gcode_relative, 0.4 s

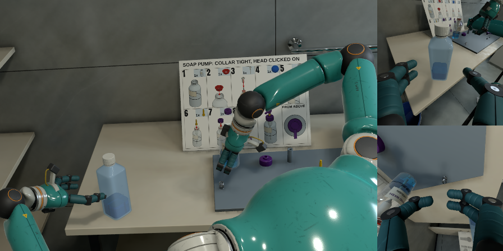R 501 -155 896, 39 9 -92, -55 82 -16, 23, tips 0 -21 129, 12 20 131, -12 19 130. L 608 229 931, 22 -90 -37, -97 -23 -1, 90, tips 0 54 145, 12 -53 147, -12 -53 146. Base. Camera -578 674 1768, 73 -48 -48, -58 -81 -7

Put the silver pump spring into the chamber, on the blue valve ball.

T1 G91 G1 X-6.0 Y5.2 Z-13.3 A-0.1 B-0.6 C0.6 S23.2
T2 G91 G1 X0.0 Y0.0 Z0.0 A0.0 B0.0 C0.0 S91.0
